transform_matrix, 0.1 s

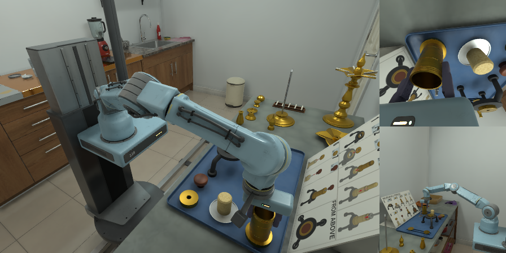R 731 -147 84, 0 1 -100, -99 -12 0, 51. Base. Camera 786 -509 552, -46 71 -52, 85 53 -3
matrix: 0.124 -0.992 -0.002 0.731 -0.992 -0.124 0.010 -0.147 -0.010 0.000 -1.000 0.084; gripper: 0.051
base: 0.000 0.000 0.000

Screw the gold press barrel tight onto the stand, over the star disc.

matrix: 0.122 -0.992 0.000 0.732 -0.992 -0.122 0.009 -0.147 -0.009 -0.001 -1.000 0.085; gripper: 0.041
